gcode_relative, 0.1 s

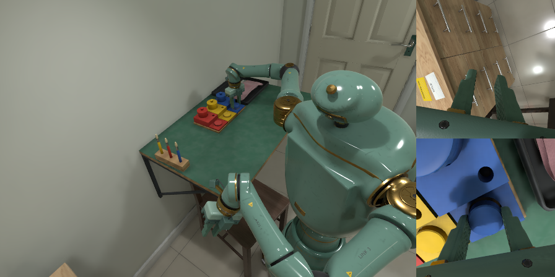R 61 -707 994, 0 0 -100, -96 -27 0, 41. L 516 6 1069, 50 -6 -86, -86 11 -50, 25. Base. Camera 590 390 1782, -22 -73 -65, -92 38 -12

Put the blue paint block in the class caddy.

T1 G91 G1 X-0.9 Y-0.6 Z-1.3 A0.0 B0.0 C0.0 S31.1
